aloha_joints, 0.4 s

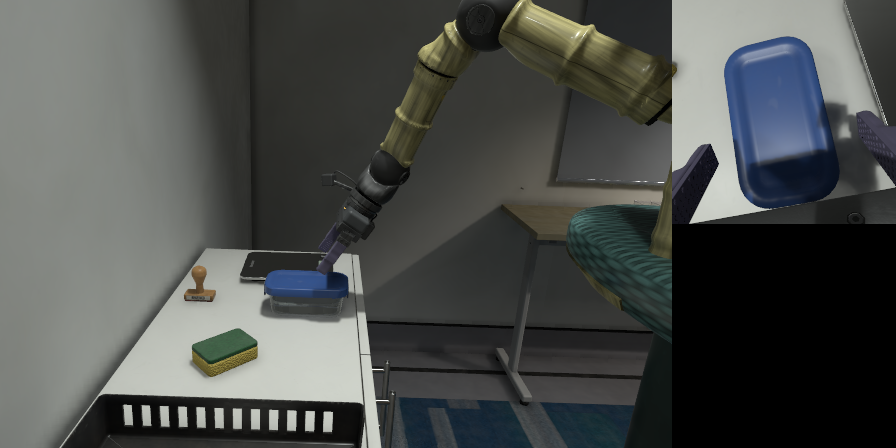R joints -65 60 -12 95 100 26 57, 347 556 118, 0 54 -84, 100 0 0, 110. Torso joints 792. Camera -590 546 479, 95 -1 -30, 0 -100 4
[-1.129, 1.041, -0.210, 1.662, 1.752, 0.452, 0.988, 1.00, 0.792]

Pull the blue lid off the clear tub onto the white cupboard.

[-1.140, 1.153, -0.179, 1.553, 1.782, 0.413, 0.998, 1.00, 0.792]
